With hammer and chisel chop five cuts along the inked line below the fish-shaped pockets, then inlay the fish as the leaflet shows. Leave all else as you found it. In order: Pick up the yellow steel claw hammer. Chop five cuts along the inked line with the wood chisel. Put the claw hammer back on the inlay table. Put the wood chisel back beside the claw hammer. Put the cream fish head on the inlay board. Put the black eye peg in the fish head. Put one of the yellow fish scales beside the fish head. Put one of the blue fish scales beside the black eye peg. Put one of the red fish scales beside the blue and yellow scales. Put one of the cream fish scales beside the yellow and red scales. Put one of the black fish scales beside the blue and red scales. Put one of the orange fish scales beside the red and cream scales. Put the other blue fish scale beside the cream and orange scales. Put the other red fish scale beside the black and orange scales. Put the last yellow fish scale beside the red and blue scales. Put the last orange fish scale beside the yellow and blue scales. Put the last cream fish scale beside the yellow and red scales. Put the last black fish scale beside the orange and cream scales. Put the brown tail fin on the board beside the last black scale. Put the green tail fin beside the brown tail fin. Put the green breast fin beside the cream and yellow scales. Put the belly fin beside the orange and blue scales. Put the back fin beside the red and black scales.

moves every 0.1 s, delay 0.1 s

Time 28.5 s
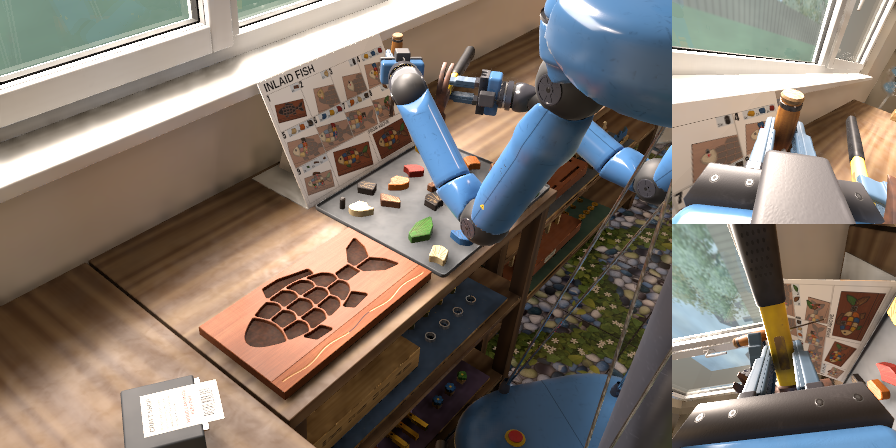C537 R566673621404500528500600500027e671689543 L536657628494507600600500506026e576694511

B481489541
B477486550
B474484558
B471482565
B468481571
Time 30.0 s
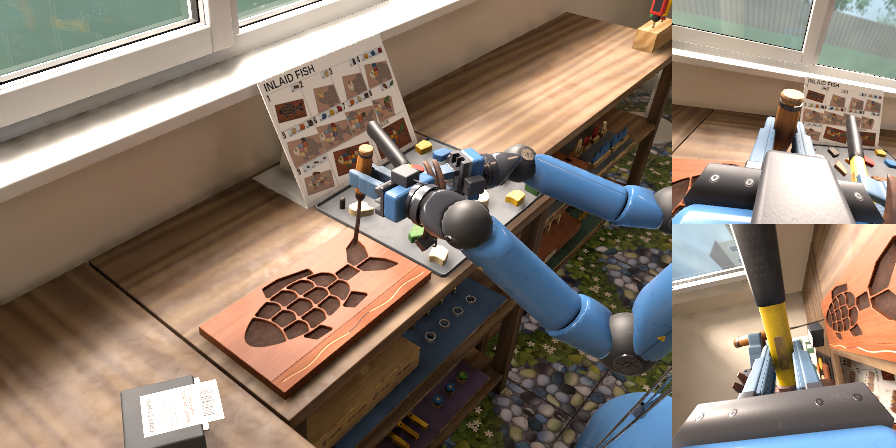C537 R539673505409500458500600500027e670689516 L513656491430507571571500570026e619694430

B486492530
B491495520
B496498509
hold
hold
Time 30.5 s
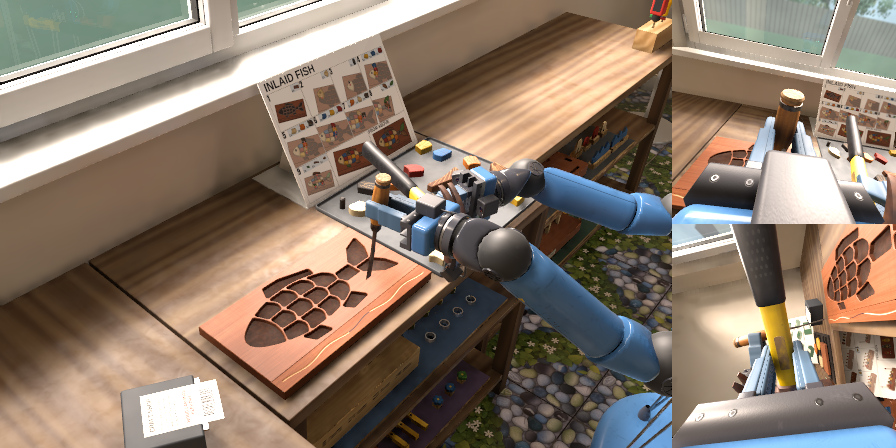C537 R543672488414500448500600500027e671689513 L518656472423507564564501577026e630694421

hold
hold
hold
R501502500e500504500 L501503500e500504500
R501510500e500511500 L501511500e500511500
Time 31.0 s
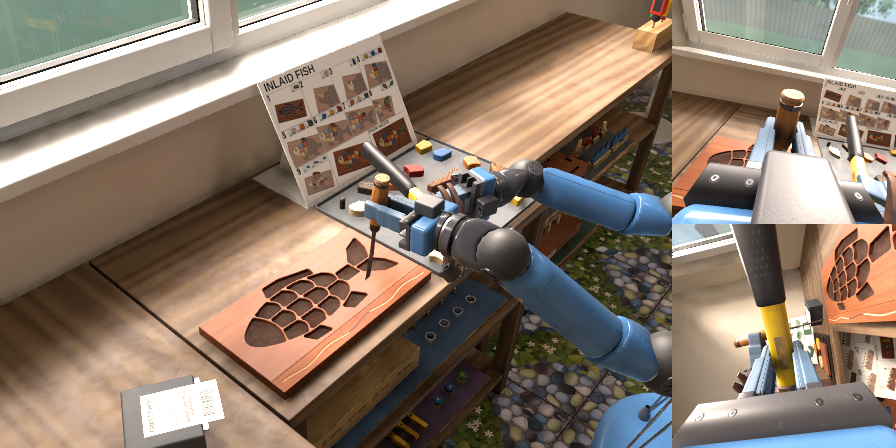C537 R543673489414500448500600500027e671689513 L517656472423507564564500577026e630694421

R500518500e500518500 L501518500e501518500
R500521500e500521500 L500522500e501521500
R501522500e500521500 L500523500e501522500
R501520500e500521500 L501521499e501521500
R501514500e499520500 L502515499e498520500
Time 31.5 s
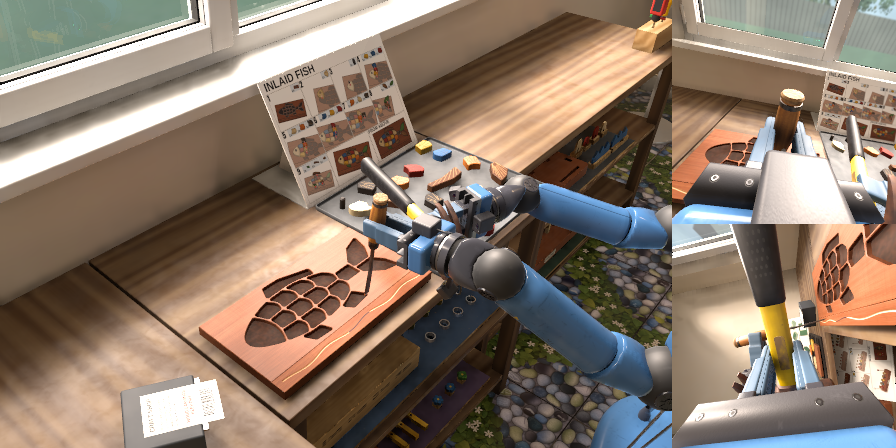C537 R542683489414500448500600500027e671698513 L517667472423507564564501577026e630703421

R501505499e499513500 L501506500e497513501
R501499499
hold
hold
hold
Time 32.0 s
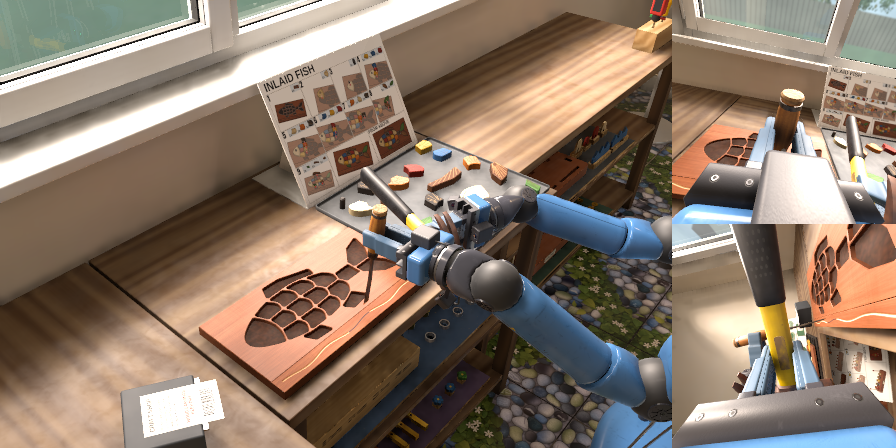C537 R542687489414500448500600500027e671704513 L517671472423507564564500577026e629708422

R501484500 L500502500499500499500
R501466500 L499505499499500498500
R500450500 L499505499499501497500
R501442500 L499504499499501497500
R501438500 L500503500
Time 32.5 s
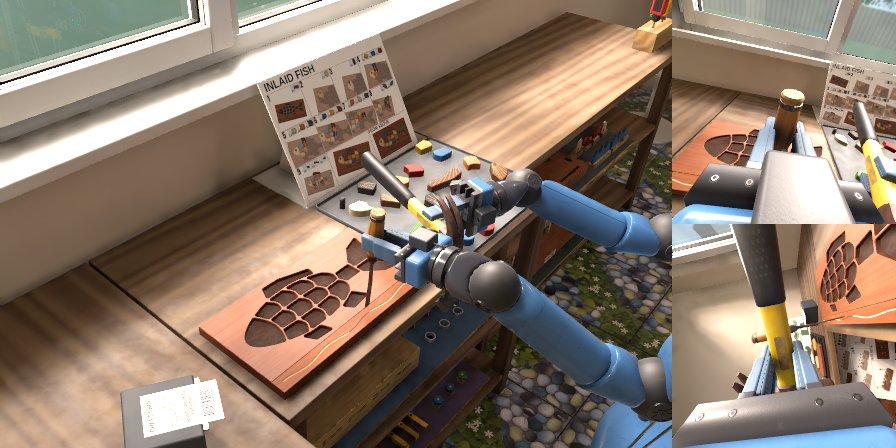C537 R542675489414500449500600500027e668702513 L517673472424510564564500577026e629708421

R500437500 L500503500499500499500
R500436499 L501502500
R498438499499502501500 L501501500
R492441500497506501500
R486446500494509500500 L501500499
